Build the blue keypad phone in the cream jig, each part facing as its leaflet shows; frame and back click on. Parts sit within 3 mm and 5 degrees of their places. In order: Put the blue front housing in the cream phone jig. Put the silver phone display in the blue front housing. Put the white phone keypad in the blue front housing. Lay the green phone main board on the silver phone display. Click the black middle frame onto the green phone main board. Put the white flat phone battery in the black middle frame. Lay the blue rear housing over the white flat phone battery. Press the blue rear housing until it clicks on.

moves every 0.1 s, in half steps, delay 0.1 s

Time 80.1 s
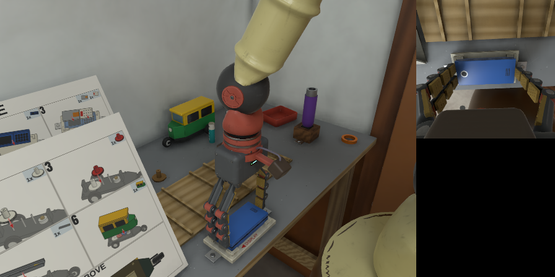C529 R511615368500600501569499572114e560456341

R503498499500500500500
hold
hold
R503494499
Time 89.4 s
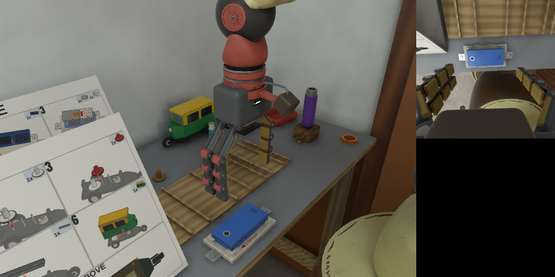C529 R511587368500600501569499572120e583453329

hold
hold
hold
hold
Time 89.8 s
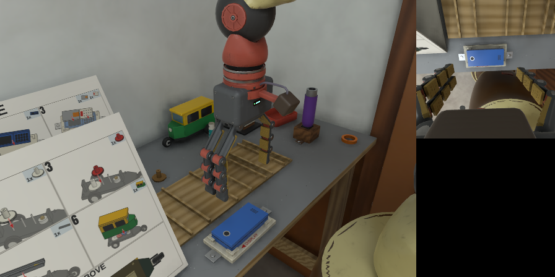C529 R511587368500600501569499572120e583453329

done
